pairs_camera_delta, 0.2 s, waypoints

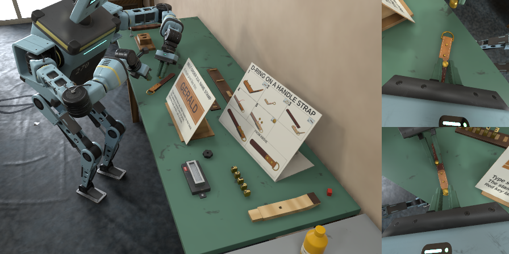R -211 -244 1679, 35 29 89, 83 34 -44, 15. L -158 -271 1797, -32 95 7, -86 -32 40, 15. Base. Camera 967, 0 -78 -63

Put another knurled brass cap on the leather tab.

R: position x=+0 y=+0 z=-1 rotation rx=+0.0 ry=+0.0 rz=+0.0 grip=-15 | L: position x=-12 y=+28 z=-13 grip=-15 | base forward=+0 left=+0 turn_left=+0.0
